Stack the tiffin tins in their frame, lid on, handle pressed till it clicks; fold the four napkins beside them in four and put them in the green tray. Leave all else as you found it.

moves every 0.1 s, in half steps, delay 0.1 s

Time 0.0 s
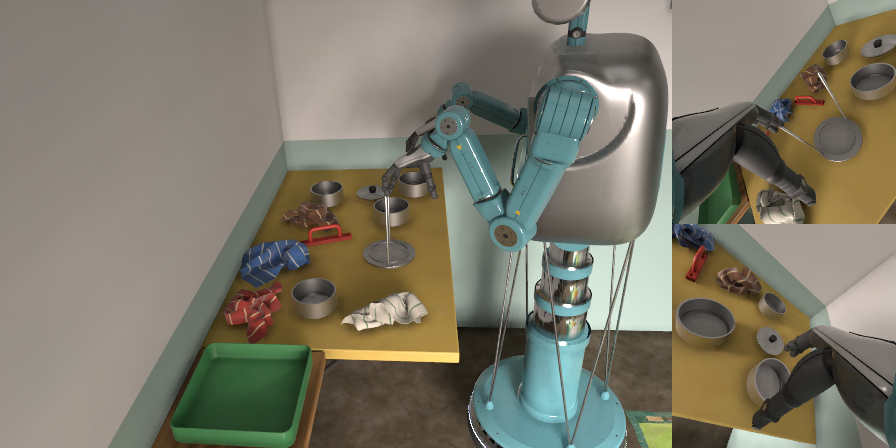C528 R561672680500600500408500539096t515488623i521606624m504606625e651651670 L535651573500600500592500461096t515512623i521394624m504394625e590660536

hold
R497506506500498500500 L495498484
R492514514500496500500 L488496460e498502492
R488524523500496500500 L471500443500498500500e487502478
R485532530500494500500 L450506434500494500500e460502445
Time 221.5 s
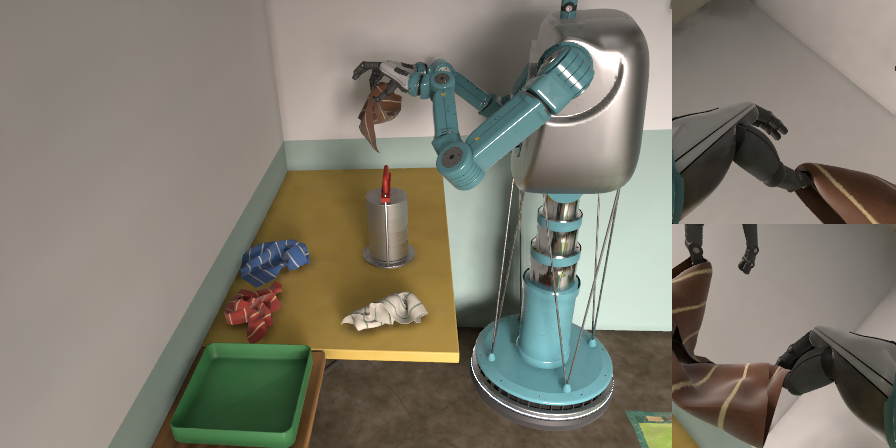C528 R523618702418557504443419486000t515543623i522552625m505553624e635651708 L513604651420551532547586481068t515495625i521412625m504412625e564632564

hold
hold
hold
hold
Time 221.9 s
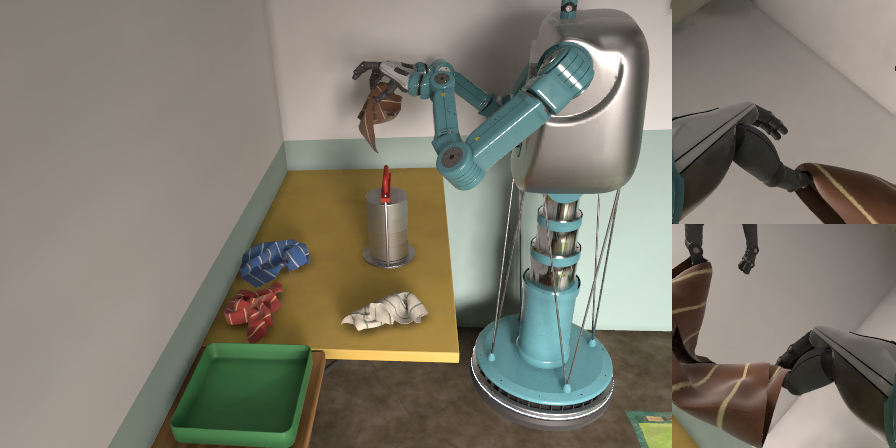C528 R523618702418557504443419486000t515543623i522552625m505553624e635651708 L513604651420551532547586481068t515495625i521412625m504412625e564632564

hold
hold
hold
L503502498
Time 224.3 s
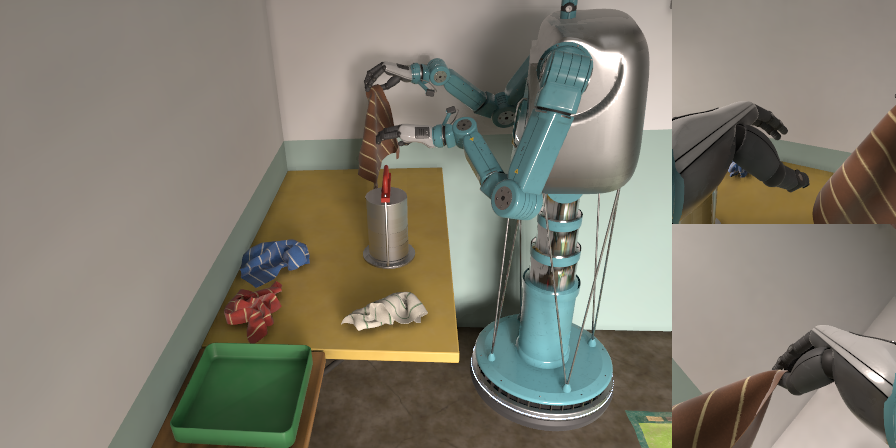C528 R518617693418557504443419486000t515543623i522552625m505553624e630649709 L529644644441548565581539544068t515495625i521412625m504412625e597654557

R497496495 L500528504528494481500e520508507
R500496496 L500528504530496480500
R500498496 L500528504529496483500
R500498496e498496508 L502528503527496482500
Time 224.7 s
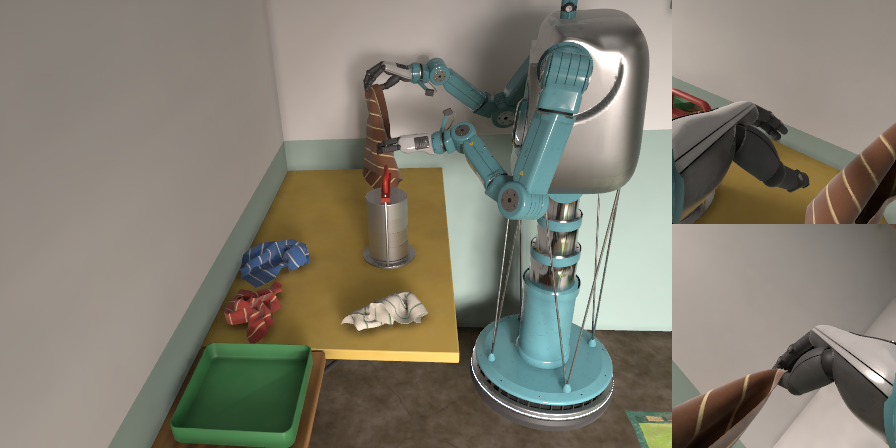C528 R518616692418557504443419486000t515543623i522552625m505553624e629648708 L530649646445540573583517553068t515495625i521412625m504412625e601656559

R498500497 L502520503523496484500
R499500498 L499514503517496490500
L498508501509498495500
hold
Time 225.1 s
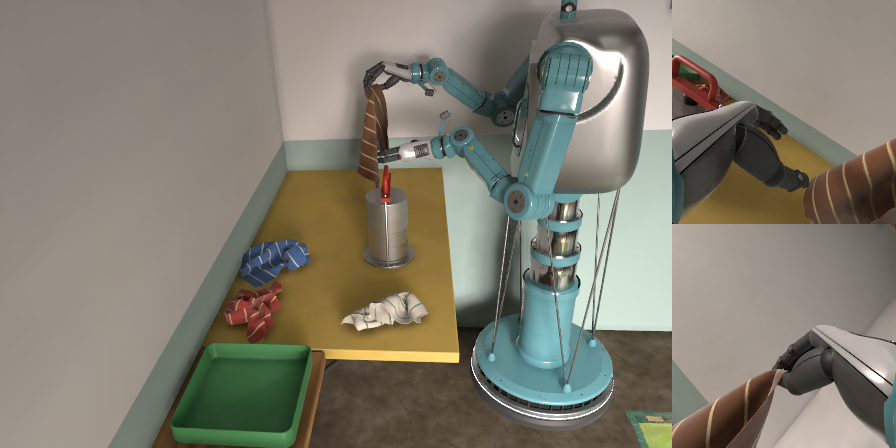C528 R517616691418557504443419486000t515543623i522552625m505553624e629648709 L530653646446534577582501557068t515495625i521412625m504412625e605657560

hold
hold
hold
hold
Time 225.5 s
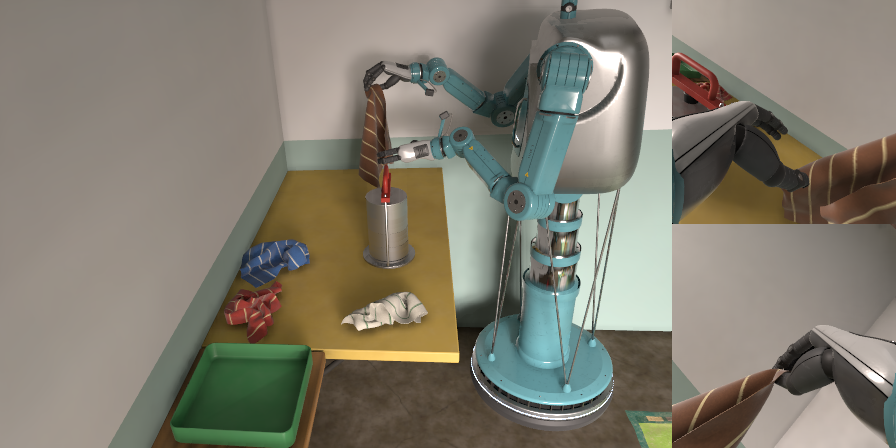C528 R517616691418557504443419486000t515543623i522552625m505553624e629648709 L530654646447534577582500557068t515495625i521412625m504412625e605657560

hold
hold
hold
hold
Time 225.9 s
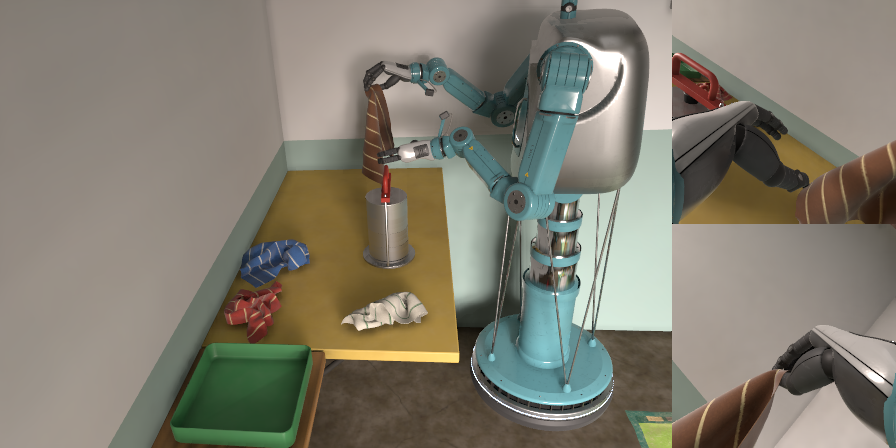C528 R517616691418557504443419486000t515543623i522552625m505553624e629648709 L530653646447534577582500557068t515495625i521412625m504412625e605657560

hold
hold
hold
hold
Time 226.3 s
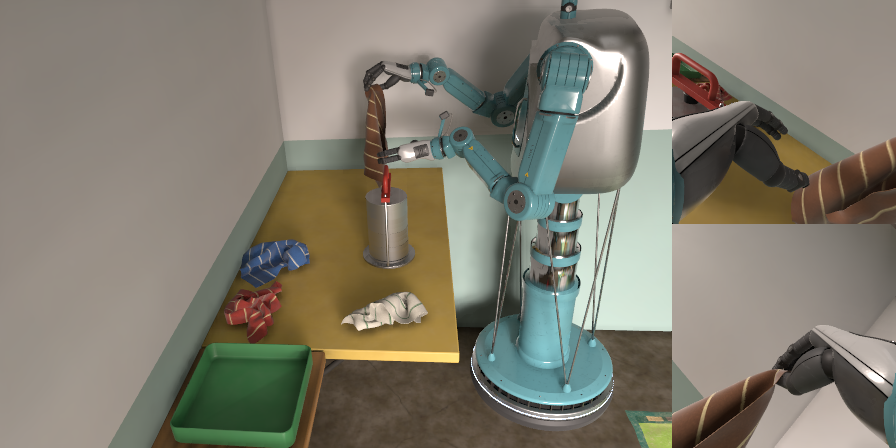C528 R517616691418557504443419486000t515543623i522552625m505553624e629648709 L530653646447534577582500557068t515495625i521412625m504412625e605657560

hold
hold
hold
hold
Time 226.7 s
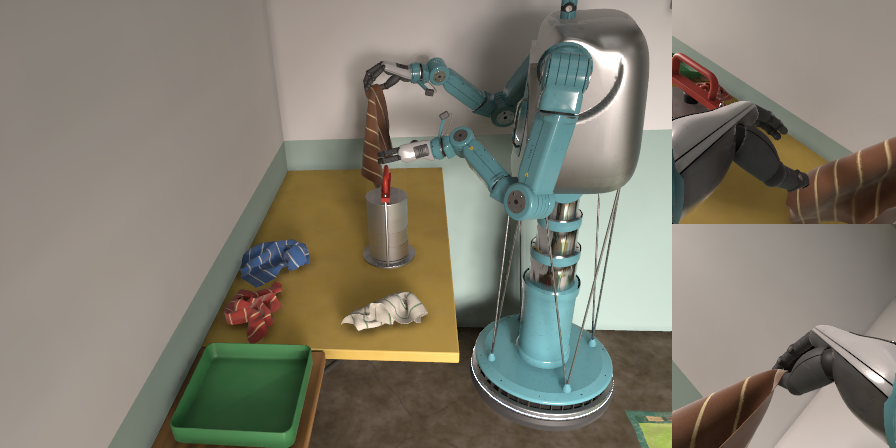C528 R517616691418557504443419486000t515543623i522552625m505553624e629648709 L530653646447534577582500557068t515495625i521412625m504412625e605657560

hold
hold
hold
hold
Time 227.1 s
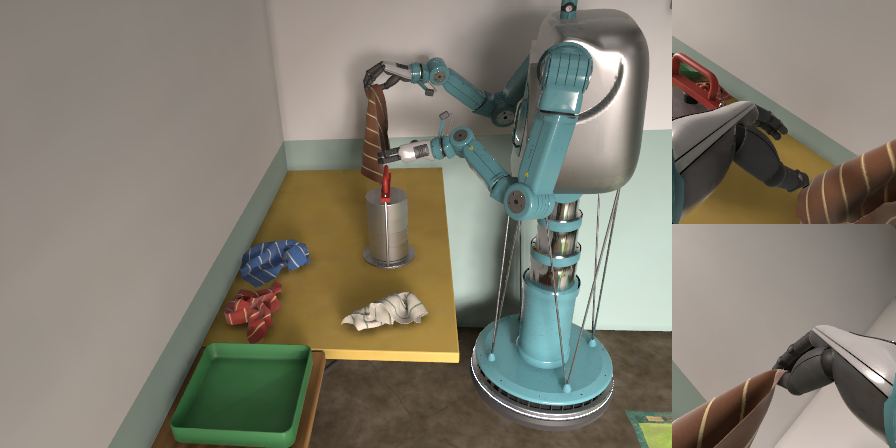C528 R517616691418557504443419486000t515543623i522552625m505553624e629648709 L530653646447534577582500557068t515495625i521412625m504412625e605657560

hold
hold
hold
hold
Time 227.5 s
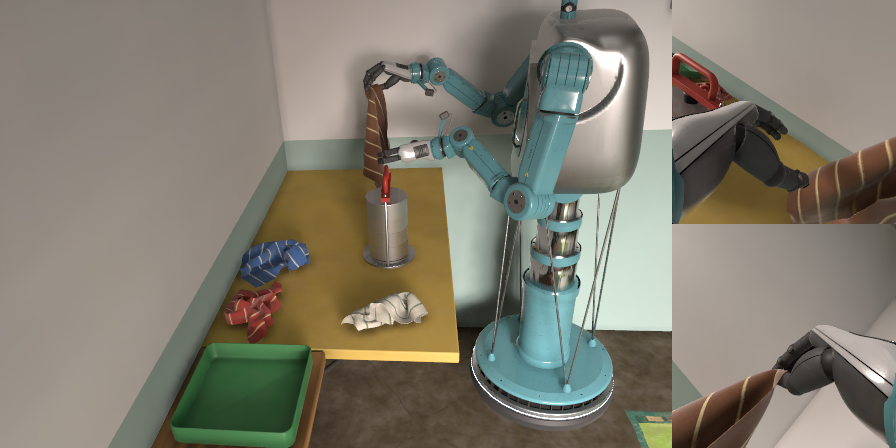C528 R517616691418557504443419486000t515543623i522552625m505553624e629648709 L530653646447534577582500557068t515495625i521412625m504412625e605657560

hold
hold
hold
hold
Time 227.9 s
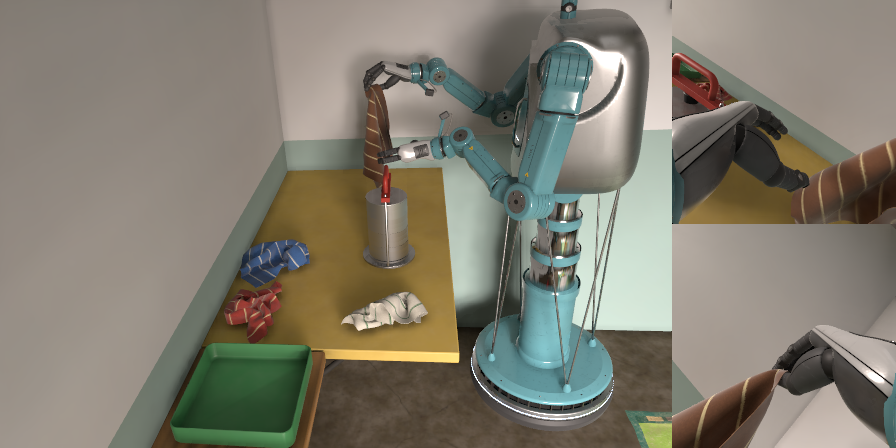C528 R517616691418557504443419486000t515543623i522552625m505553624e629648709 L530653646447534577582500557068t515495625i521412625m504412625e605657560

hold
hold
hold
hold
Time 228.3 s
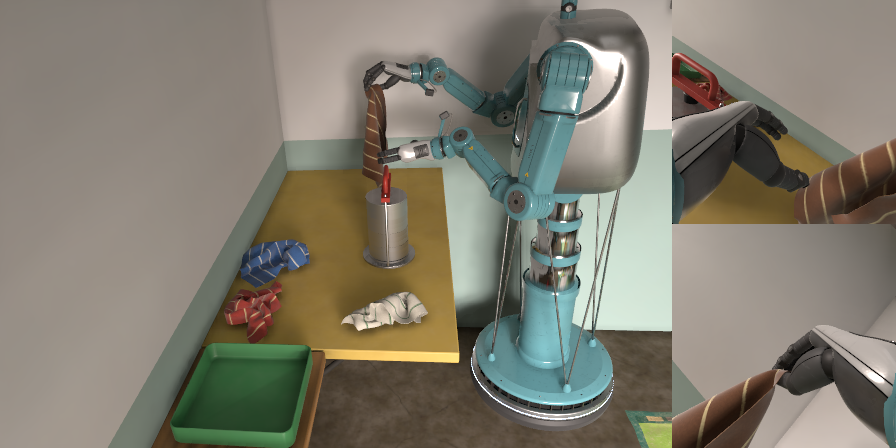C528 R517616691418557504443419486000t515543623i522552625m505553624e629648709 L530653646447534577582500557068t515495625i521412625m504412625e605657560

hold
hold
hold
hold
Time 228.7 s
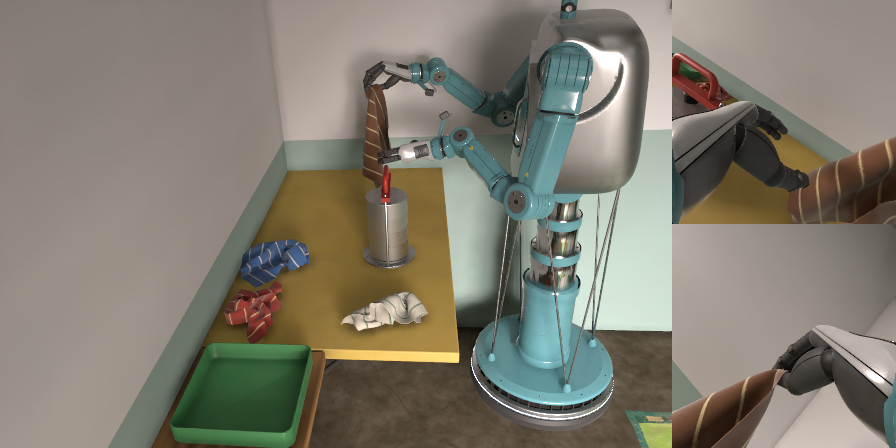C528 R517616691418557504443419486000t515543623i522552625m505553624e629648709 L530653646447534577582500557068t515495625i521412625m504412625e605657560

hold
hold
hold
hold
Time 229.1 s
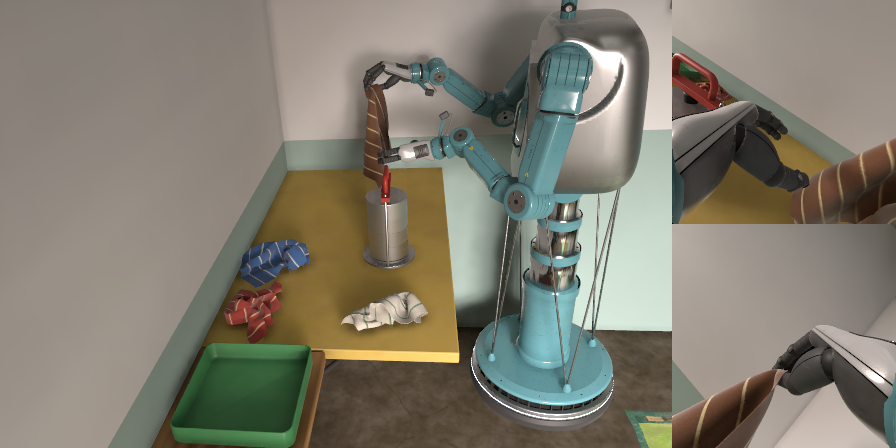C528 R517616691418557504443419486000t515543623i522552625m505553624e629648709 L530653646447534577582500557068t515495625i521412625m504412625e605657560

hold
hold
hold
hold
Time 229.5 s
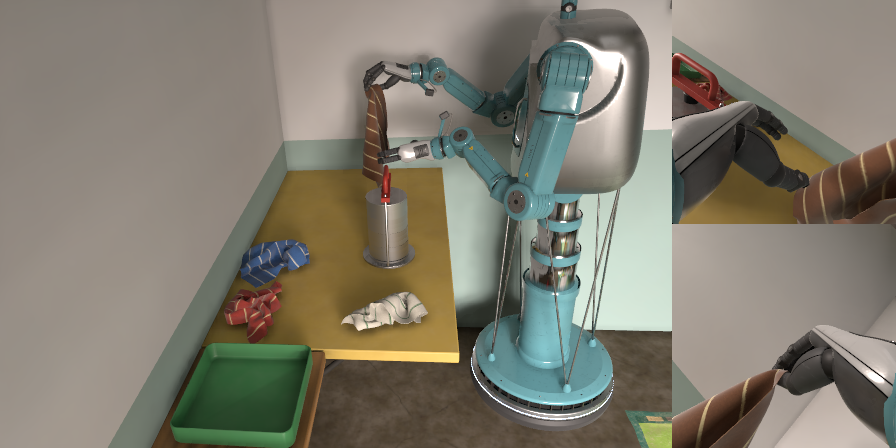C528 R517616691418557504443419486000t515543623i522552625m505553624e629648709 L530653646447534577582500557068t515495625i521412625m504412625e605657560

hold
hold
hold
hold
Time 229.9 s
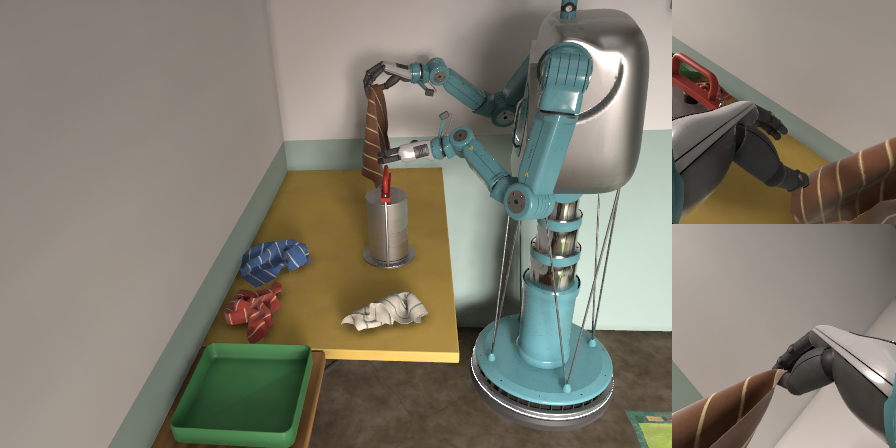C528 R517616691418557504443419486000t515543623i522552625m505553624e629648709 L530653646447534577582500557068t515495625i521412625m504412625e605657560

hold
hold
hold
hold
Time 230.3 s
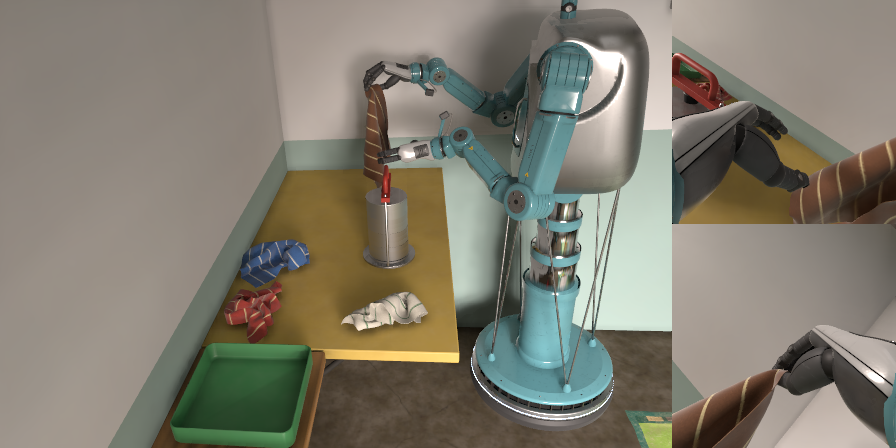C528 R517616691418557504443419486000t515543623i522552625m505553624e629648709 L530653646447534577582500557068t515495625i521412625m504412625e605657560

hold
hold
hold
hold
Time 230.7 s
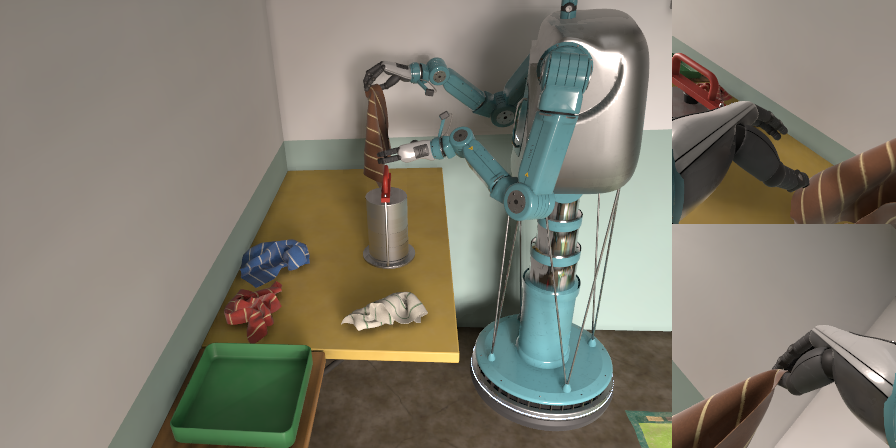C528 R517616691418557504443419486000t515543623i522552625m505553624e629648709 L530653646447534577582500557068t515495625i521412625m504412625e605657560

hold
hold
hold
hold
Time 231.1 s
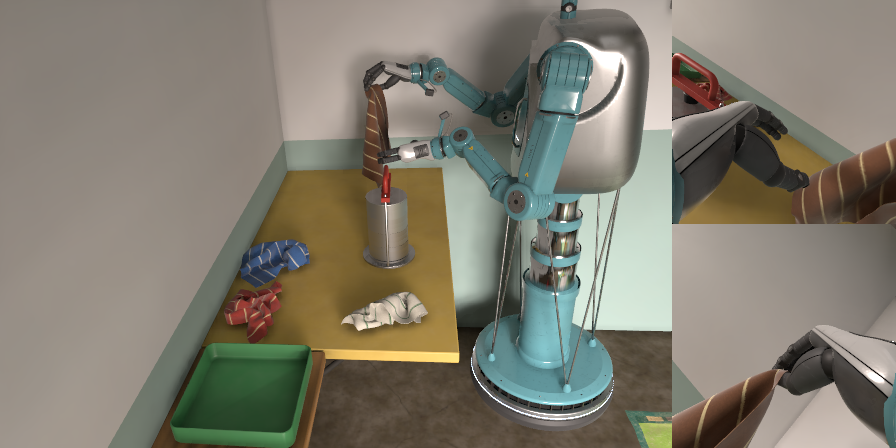C528 R517616691418557504443419486000t515543623i522552625m505553624e629648709 L530653646447534577582500557068t515495625i521412625m504412625e605657560

hold
hold
hold
hold
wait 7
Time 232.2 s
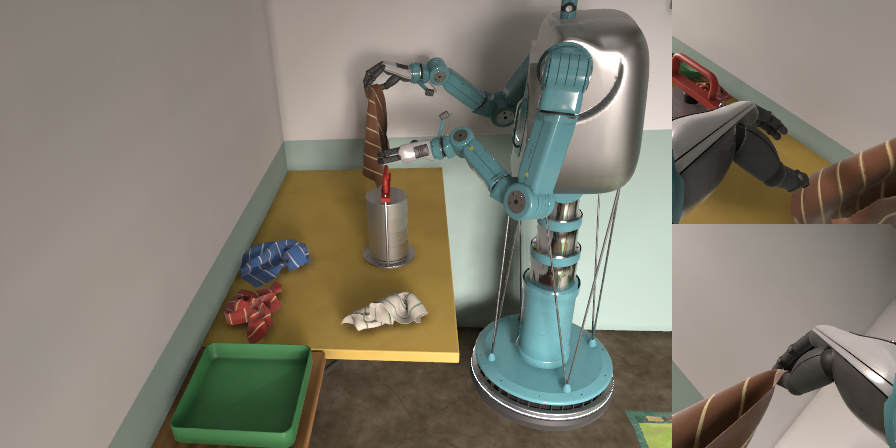C528 R517616691418557504443419486000t515543623i522552625m505553624e629648709 L530653646447534577582500557068t515495625i521412625m504412625e605657560

hold
hold
hold
hold
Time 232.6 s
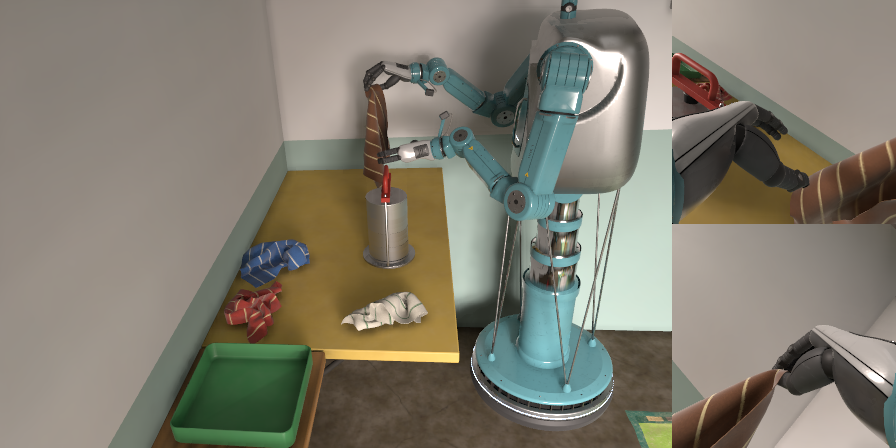C528 R517616691418557504443419486000t515543623i522552625m505553624e629648709 L530653646447534577582500557068t515495625i521412625m504412625e605657560

hold
hold
hold
hold
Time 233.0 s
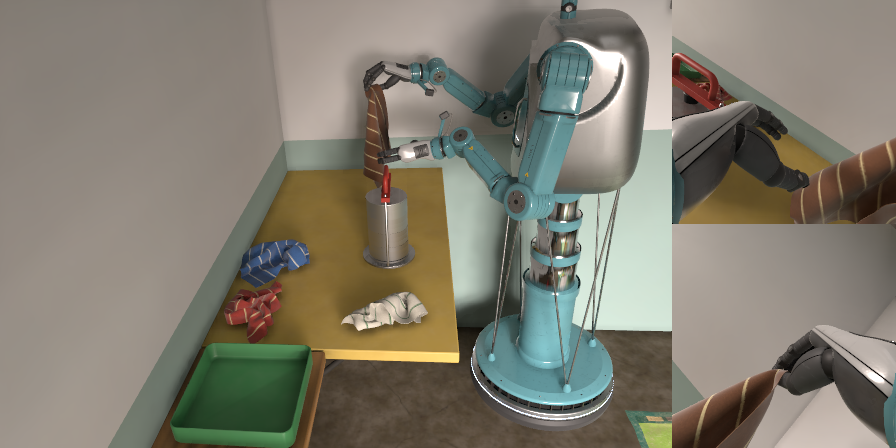C528 R517616691418557504443419486000t515543623i522552625m505553624e629648709 L530653646447534577582500557068t515495625i521412625m504412625e605657560

hold
hold
hold
hold
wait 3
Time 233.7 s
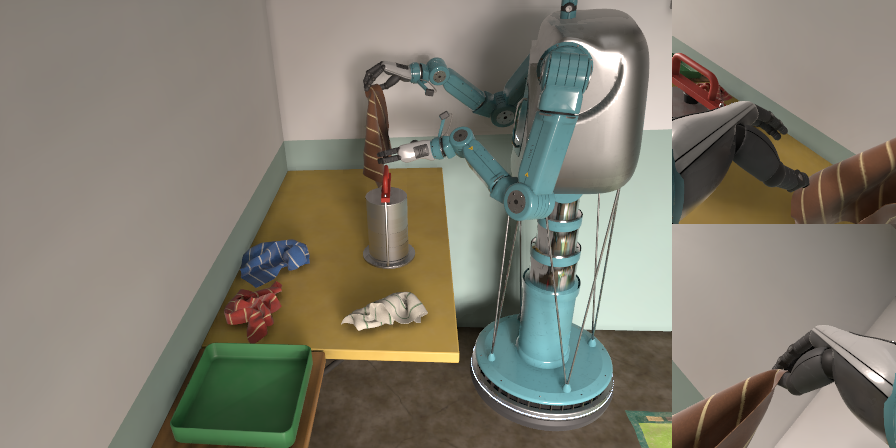C528 R517616691418557504443419486000t515543623i522552625m505553624e629648709 L530653646447534577582500557068t515495625i521412625m504412625e605657560

hold
hold
hold
hold
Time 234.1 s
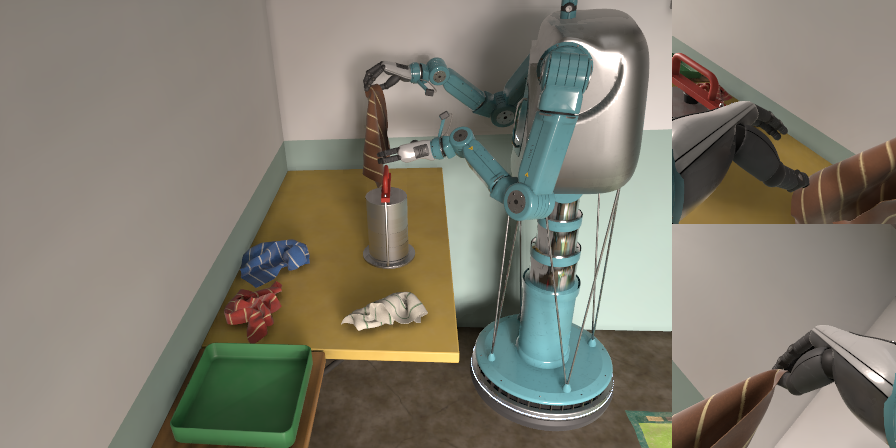C528 R517616691418557504443419486000t515543623i522552625m505553624e629648709 L530653646447534577582500557068t515495625i521412625m504412625e605657560

hold
hold
L512506521499506498500t500499500i500502500m500502500
L523512542497512499500t500494500i500505500m500505500e495500515
L528518563496514498500t500491500e493500527
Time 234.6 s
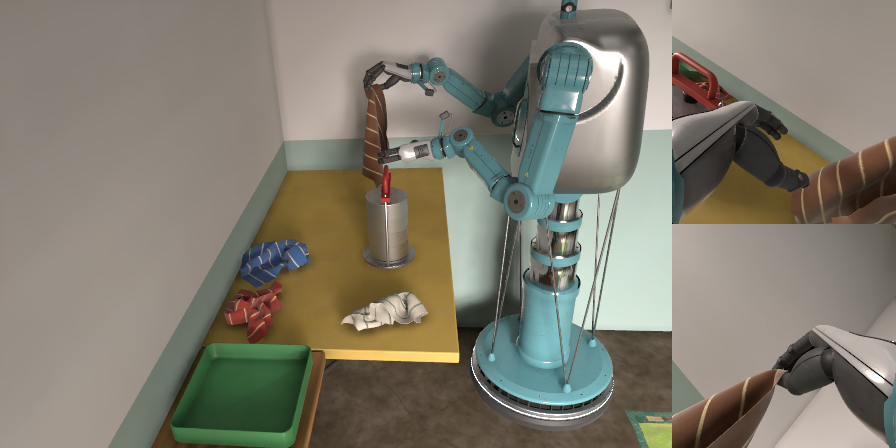C528 R517616691418557504443419486000t515543623i522552625m505553624e629648709 L531654648448535578583500555067t515495625i521413625m504412625e606657561

L528524574496514498500t500490500i500505500m500505500e495502542
L523528579497512499500t500497500i500505500m500505500e499502554
L514528575t500497500i500505500m500505500e500500558
L502528566t500497500i500505500m500505500
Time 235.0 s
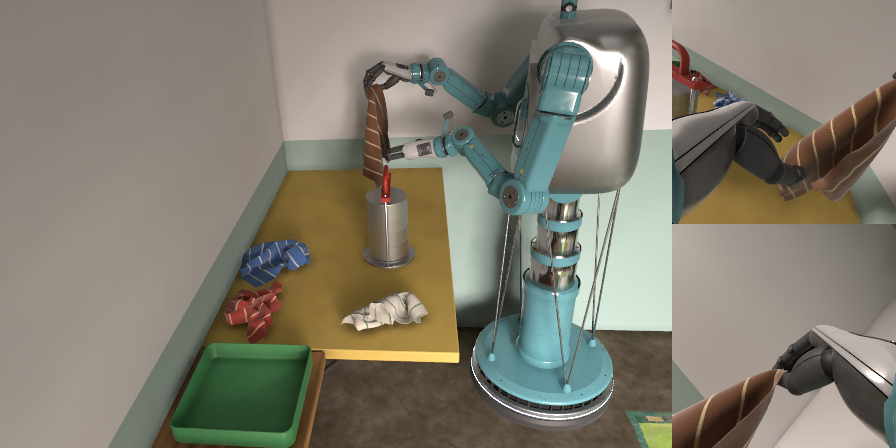C528 R517616691418557504443419486000t515543623i522552625m505553624e629648709 L537659663456537582588501547052t516486625i521419625m504418625e605658570

L497526558i500504500m500505500
L493522544t500501500i500501500m500501500
L494516529t500496499i500503499m500502499
L495508515t499498500i500501500m500501500
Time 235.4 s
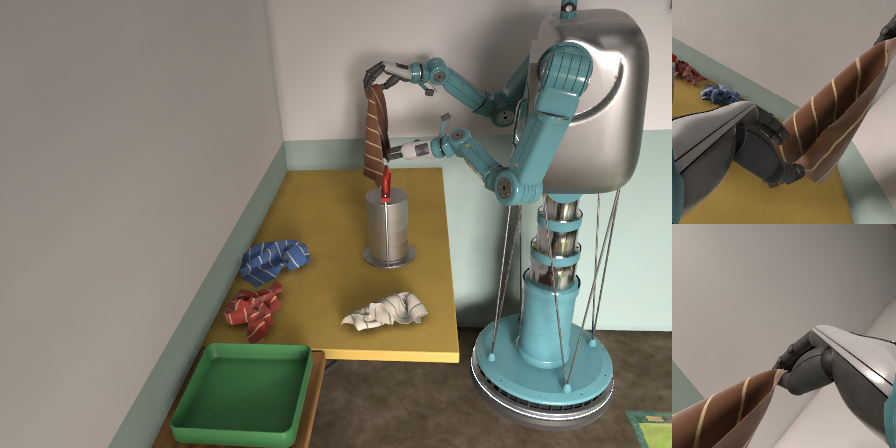C528 R517616691418557504443419486000t515543623i522552625m505553624e629648709 L537665676457537582589501547045t516484625i521424625m504424625e605657581

Lt500496499i500503500m500502500
L500502500499500498500t500493499i500505500m500503500
Lt500501500i500499500m499500500
Lt500502500i500498500m500499500
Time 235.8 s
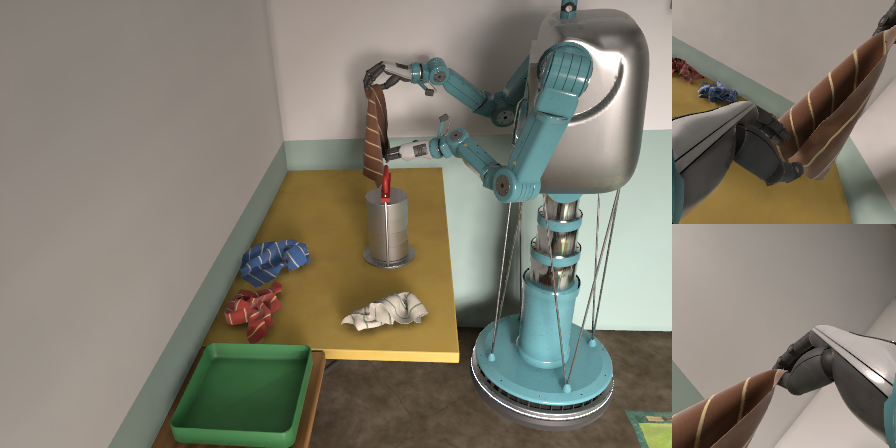C528 R517616691418557504443419486000t515543623i522552625m505553624e629648709 L536666678457538582589500546039t515480624i521427625m504425625e604656583

hold
hold
hold
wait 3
L492504507
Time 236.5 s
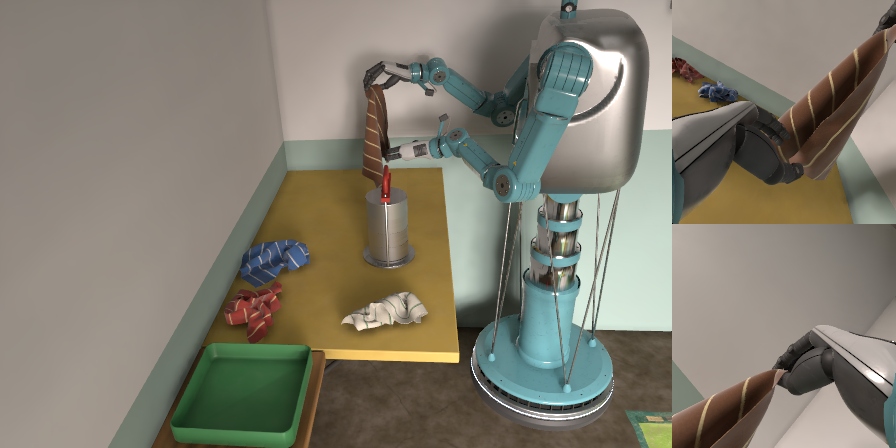C528 R517616691418557504443419486000t515543623i522552625m505553624e629648709 L536666678457538582589500546042t515482624i521425625m504424625e604656583

L485508514
L478512522e470488516
L477514528e457482518
L481514530t500499500m500501500e457480521
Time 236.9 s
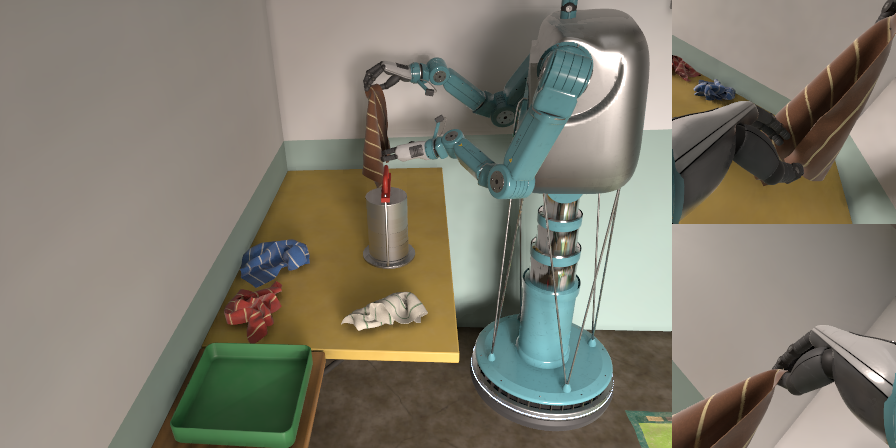C528 R518616691418557504443419486000t515543623i522552625m505553624e629648709 L533668681457538582589500546042t515482624i521425625m504424625e601655585

L485512530t500500501m499500500e465482523
L490510522t500496500i500502500m500501500e473484518
L494508517t500498500m500502500e482488513
L499504510t500495500i500505500m500505500e487492505
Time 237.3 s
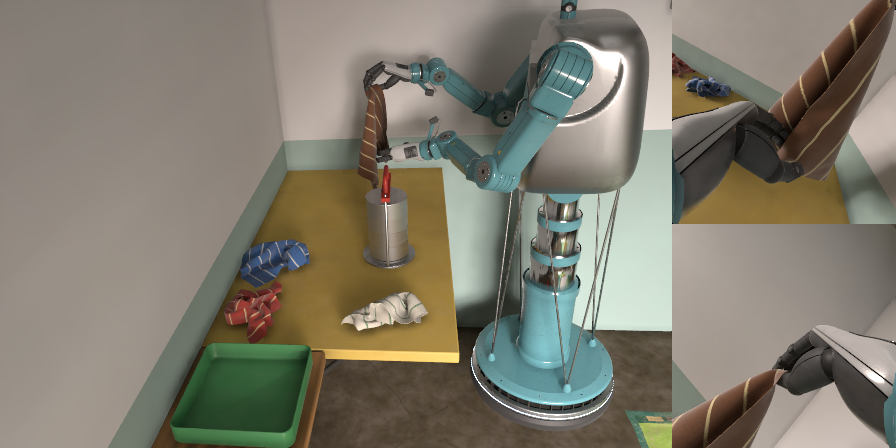C528 R517616691418557504443419486000t515543623i522552625m505553624e629648709 L530670687457538582589500547040t515480624i521426625m504425625e594651590

L503500505i500505500e489494502
Lt500498500i500501500m500501500
Lt500492498i500504499m500502499
Lt500498500i500501500m500501500
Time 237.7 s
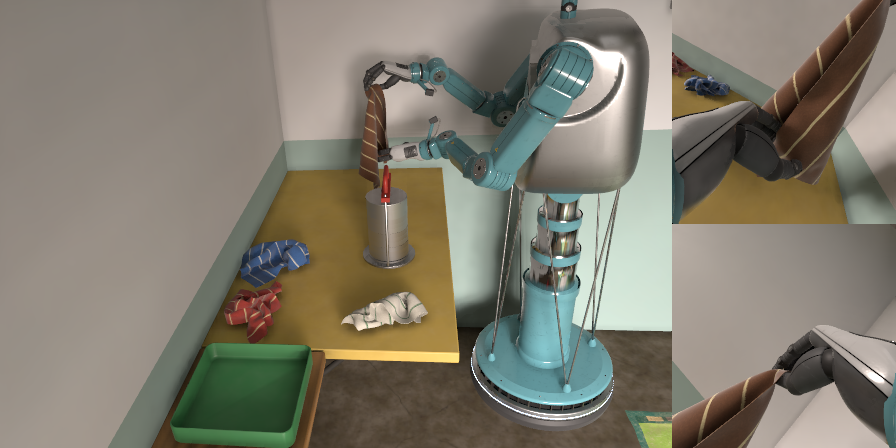C528 R517616691418557504443419486000t515543623i522552625m505553624e629648709 L530671688457538582589500546032t515477624i521430625m504429625e591650591

Lt500495499i500504500m500502500
Lt500499501m500503501
Lt500493500i500508500m500509500
Lt500498500i500504500m500510500
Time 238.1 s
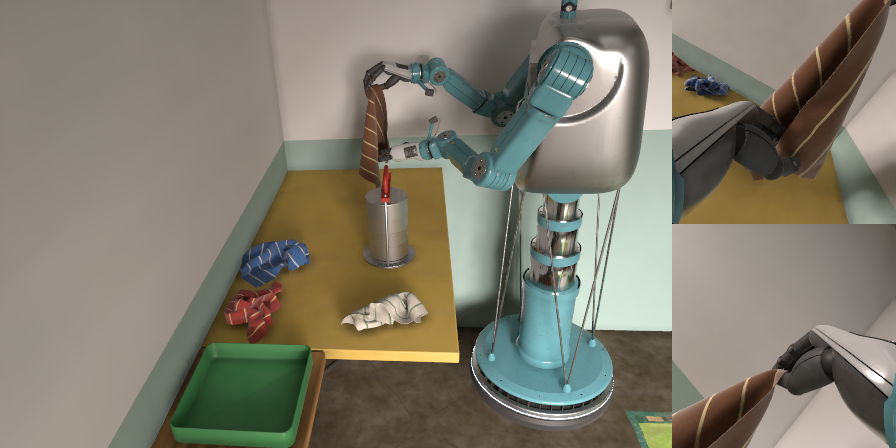C528 R517616691418557504443419486000t515543623i522552625m505553624e629648709 L530671688457538582589500546024t516472624i521433625m504432625e591650591

Lt500497500i500504500m500505500
Lt500498500i500504500m500505500
Lm500505500
Lt499497500i500504500
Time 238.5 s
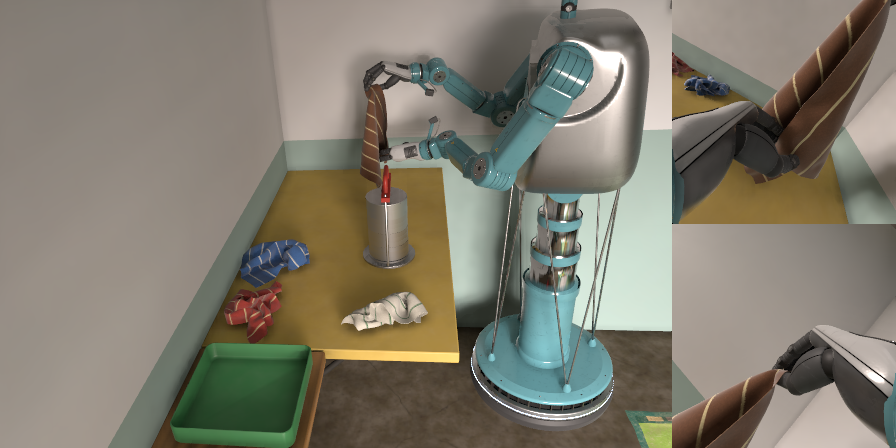C528 R517616691418557504443419486000t515543623i522552625m505553624e629648709 L530671688457538582589500546013t516468624i521439625m504440625e591650591

Lt499497500i500505500m500505500
Lt500496500m500505500
Lt500496500i500505500m500505500
Lt500496500i500505500m500505500
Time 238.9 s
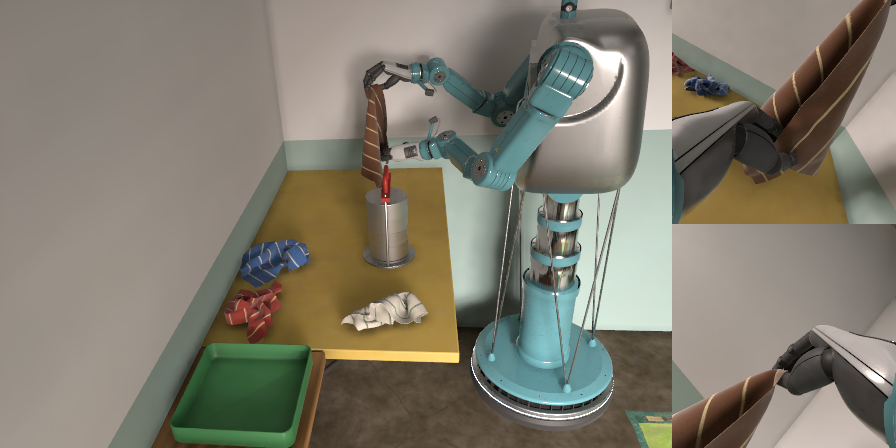C528 R517616691418557504443419486000t515543623i522552625m505553624e629648709 L530671688457538582589500546004t515465624i521444625m504447625e591650591

Lt500496500i500505500m500505500
Lt500496501i500505500m500505500
Lt500496500i500506499
Lt500494500
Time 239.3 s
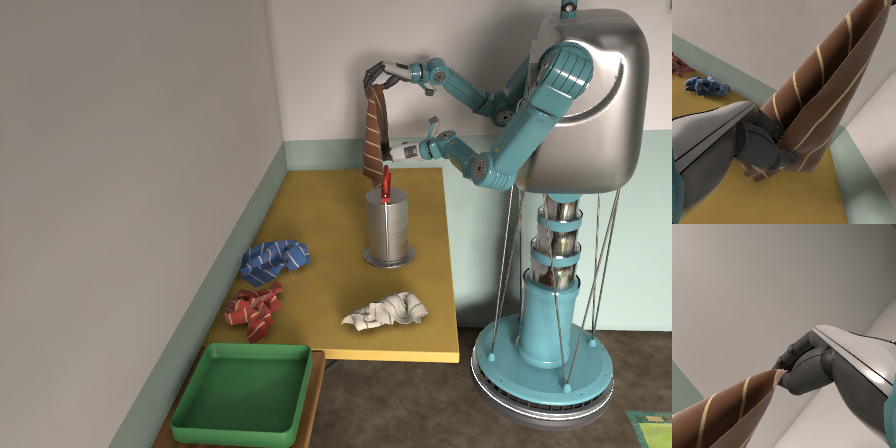C528 R517616691418557504443419486000t515543623i522552625m505553624e629648709 L530671688457538582589500546000t515462625i521448626m504451626e591650591

Lt500493499i500503499
Lt501490497i499507498m501504498
Lt501484494i499511496m501506497
Lt502480492i498514494m501508495
